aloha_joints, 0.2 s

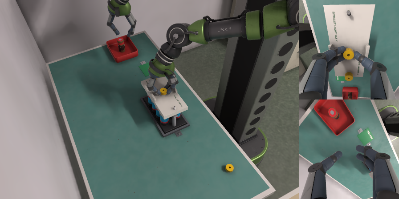R joints 7 -22 104 -22 -47 -145, 368 -287 900, 0 0 -100, -85 53 0, 34, tips 0 -26 145, 12 25 147, -12 25 147. L joints -42 -12 85 -33 -45 -125, 347 33 832, -2 1 -100, 100 -9 -3, 17, tips 0 18 145, 12 -17 146, -12 -15 146. Torso joints 829. Base. Camera 635 619 1557, -24 -60 -76, -90 43 -6
[-0.741, -0.215, 1.480, -0.567, -0.785, -2.187, 0.13, 0.000, 0.018, 0.145, 0.012, -0.017, 0.146, -0.012, -0.015, 0.146, 0.122, -0.382, 1.814, -0.386, -0.820, -2.527, 0.27, 0.000, -0.026, 0.145, 0.012, 0.025, 0.147, -0.012, 0.025, 0.147, 0.829, 0.000, 0.000, 0.000]

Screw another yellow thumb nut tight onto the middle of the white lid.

[-0.657, -0.251, 1.507, -0.210, -0.574, -2.833, 0.02, 0.000, 0.007, 0.142, 0.012, -0.010, 0.144, -0.012, -0.009, 0.144, 0.122, -0.383, 1.814, -0.386, -0.820, -2.526, 0.27, 0.000, -0.026, 0.146, 0.012, 0.025, 0.147, -0.012, 0.025, 0.147, 0.829, 0.000, 0.000, 0.000]
